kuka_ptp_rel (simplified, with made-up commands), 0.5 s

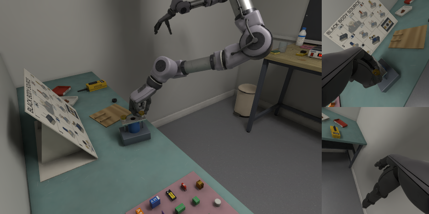R joints -30 67 126 29 -49 45, 402 -424 293, 0 0 -100, 100 0 0, 96, tips 15 -12 123, 26 105 124, 5 106 125, -16 106 122, -40 102 103. L joints -36 28 110 -6 -44 50, 286 430 121, -1 0 -100, -91 -41 0, 15, tips 18 -30 124, 22 -60 125, 5 -60 125, -11 -40 59, -27 -38 54. Torso joints 781. Base. Camera 14 1092 564, 23 -83 -51, -97 -26 -2

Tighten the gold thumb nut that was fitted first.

L: PTP_REL {A1 -2.12, A2 19.75, A3 -0.65, A4 55.88, A5 12.46, A6 -65.06}
L: GRIP(0.5)
L: SET_thumb({thumb_x -0.5, thumb_y -2.8, thumb_z -0.8})
L: SET_middle({middle_x 0.0, middle_y 2.0, middle_z -1.4})
L: SET_ring({ring_x -0.1, ring_y -1.3, ring_z -2.2})
L: SET_little({little_x -0.2, little_y -1.3, little_z -2.3})
